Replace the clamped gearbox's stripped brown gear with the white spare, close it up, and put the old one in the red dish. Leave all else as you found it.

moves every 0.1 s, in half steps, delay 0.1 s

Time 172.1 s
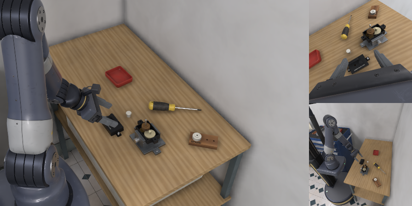C545 R479728462570569518523501403080e434609420

R598474481499564513495
R576498485499548513500
R546516491499528510495
R521514495500512506500
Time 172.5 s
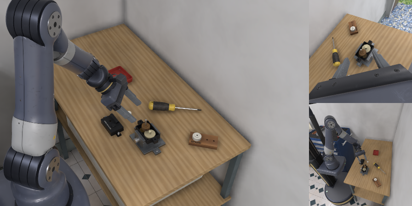C545 R498722458566574486478501402070e443610420

R506504497501504501495
hold
R500500500499500499495
hold
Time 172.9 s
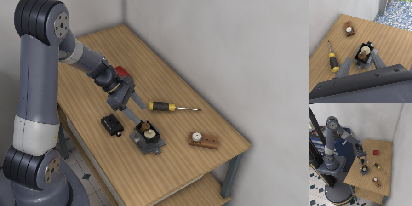C545 R501723458563576482472500404060e445611422

R501500499500500500495
hold
R500498497500500500495
hold
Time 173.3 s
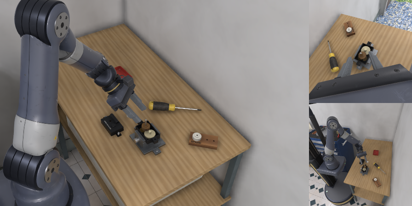C545 R501724458563576482472500404050e446611422

hold
R507512495
R515530492
R521542492
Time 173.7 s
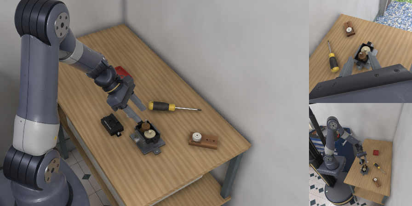C545 R502725457563575482472500404045e447612424

R519544493501500499497
R517538494
R511528497
R506516497
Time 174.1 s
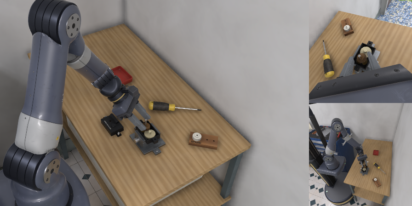C545 R506734456563575482472500404042e452617430

hold
hold
R501498499501500501496
hold
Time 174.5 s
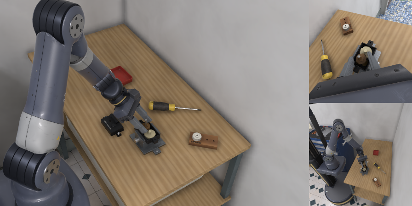C545 R506736456563575482472500404042e452617431

R500500497500500500496
R500500497500500500496
R500498497500500500496
R499498499500500500496
